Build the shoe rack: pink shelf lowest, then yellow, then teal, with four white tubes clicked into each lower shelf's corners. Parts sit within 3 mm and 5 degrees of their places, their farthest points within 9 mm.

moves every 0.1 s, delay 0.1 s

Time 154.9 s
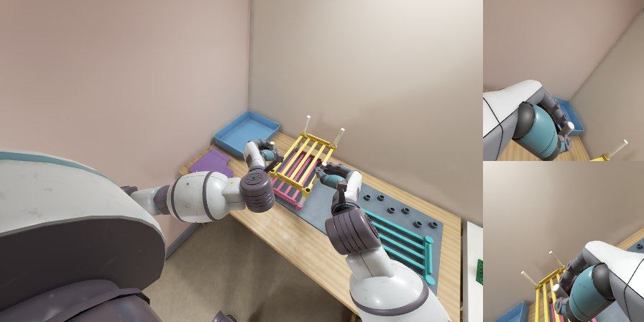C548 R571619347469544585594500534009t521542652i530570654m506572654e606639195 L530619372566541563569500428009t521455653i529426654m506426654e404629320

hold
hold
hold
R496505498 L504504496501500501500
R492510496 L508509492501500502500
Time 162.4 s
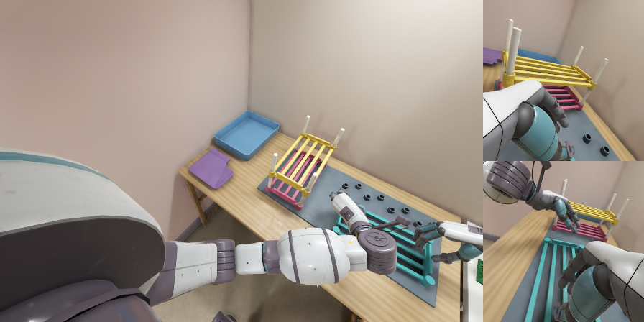C548 R660662293478596483432497573027t521534653i530582655m505582655e651580189 L608659338561560552564501423027t522466654i529418655m505418655e482652286

R518510491499485497500 L500522500498501501500e497502498
R513506494499489497500 L500514500e498501499
R506503497 L500506500
L499503500
hold
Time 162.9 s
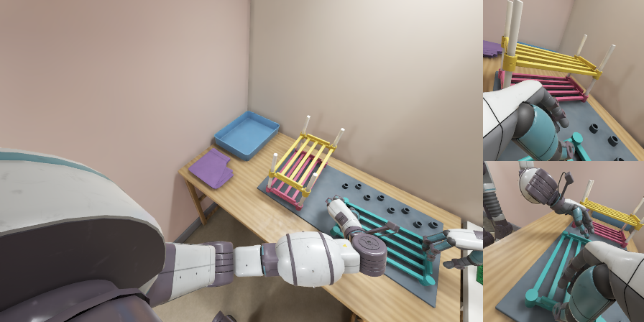C548 R668666289485597479417499556027t521534653i530582655m505582655e651581197 L608668338561562550564500423027t522466654i529418655m505418655e481652284

hold
hold
R501506500 L500505499
R502512500 L501511499
R501517500 L501516499
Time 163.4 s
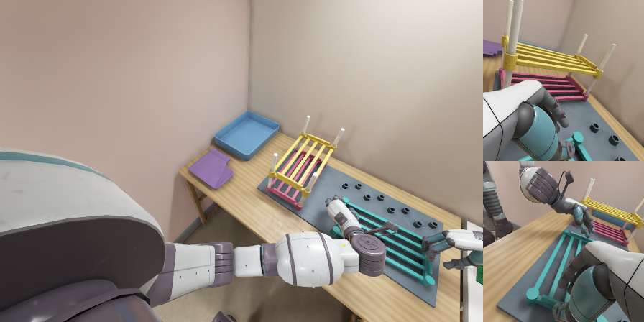C548 R669668289486597479417500556027t521534653i530582655m505582655e650582198 L608671338561562550564500423027t522466654i529418655m505418655e481652284

R501516501t500502500i500497500m500498500 L501515500t499496500i500503500m500503500
R501514500t500505500i500494500m500495500 L500514499t499493500i500507500m500506500
R500511500i500494500m500494500 L500511499m500506500
R500506500t500504500i500494500m500494500 L500506499t500493499i500507499m500506499
Rt500504500i500494500m500494500 Lt500494499i500507499m500506499
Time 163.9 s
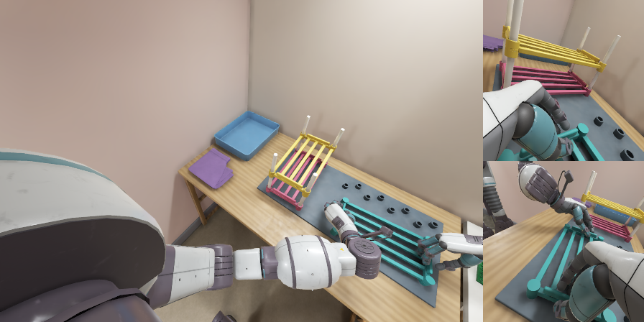C548 R669674289485597479417500556016t521539653i530575655m506575654e649585200 L609676338561561550564500423013t521459654i529425655m505425655e480653283

Rt500504500i500494500m500495500 Lt500494500i500504500m500506500
Rt500504500i500493499m500499500 Lt500501500i501500500m500505500
Rt500504500i500499499m500501500 Lm500505500
Rt500505500 L500501501t500496499i500503499m500501500
Rt500504499i500495499m500499500 Lt501484496i499509498m501502499
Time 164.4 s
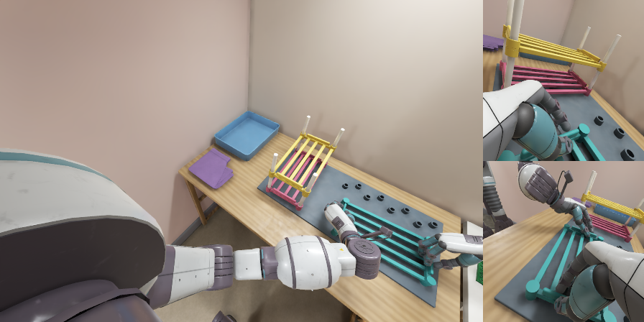C548 R669674289486597479417500556007t521544654i530571655m506572654e649585201 L609676338561562550564500423008t522458654i530428655m505431655e480653283

Rt501514495i499487496m500495498 Lt502474492i499516495m501505497
Rt503523490i499480492m501491496 Lt503468487i499519492m501509495
R500497499t503526489i499479491m501490496 L500497501e500499504
R499490499500501500500t503526489i499479491 L501490502500501500500i500519492e499498506
R498478496500503500500 L503478505500503500500m500509496e498497511
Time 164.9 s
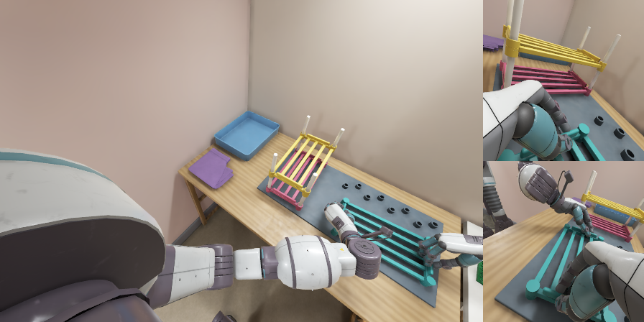C548 R669674289485597479417500556003t522546652i531569655m506570654e649585200 L609676338561562550564500423004t522455653i529430654m506431654e480653283

R495467492500507500500 L506467508500507500500e496496516
R492459489500510500500 L508459511500510500500e495495522
R490455488500512500500 L509455513500512500500e494493526
R488453491500512500500 L509453515500513500500e494492528
R485453493500512501500 L508453518500513500500e494491529
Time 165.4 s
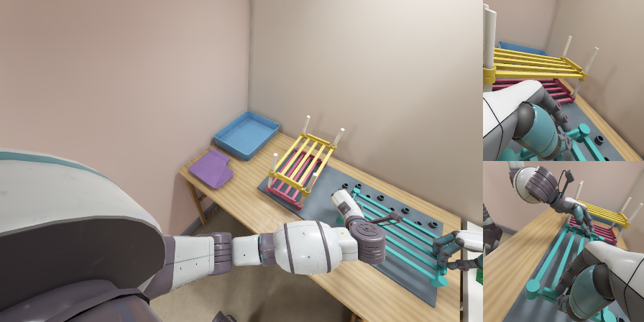C548 R664654285483597482428500569003t522546653i531569655m506570654e652575182 L613656343568562540551500414004t522455654i531430655m506432654e479650294

R481454497500512501500 L505455521500513500500e493490531
R479455501500512501500 L502455523500512499500e492488533
R475457507500511501500 L498457526500512499500e489486535
R472460511500511501500 L495459530500512499500e486485535
R467464514500512500500 L495464534501513500500e483484537
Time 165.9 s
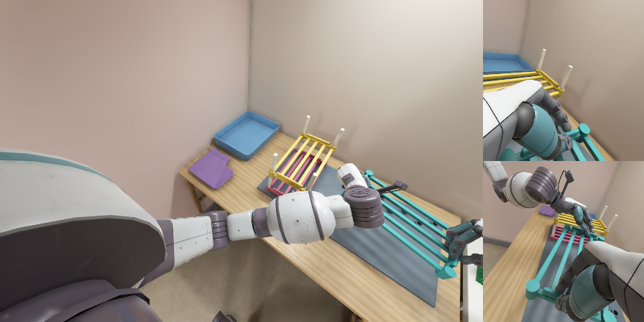C548 R653633287479597486443500582003t522546653i531569655m506570654e653565170 L615635354575562525532499405004t522455654i531430655m506432654e476644310

R463470514500515500500 L497471536500516500500e480481540
R458476515500517501500 L499475538500517500500e478478542
R457478518500517501500 L498477539500518499500e476476541
R456480522500515501500 L494480540500516499500e474475539
R455484526500514500500 L490484540500515500500e473475536
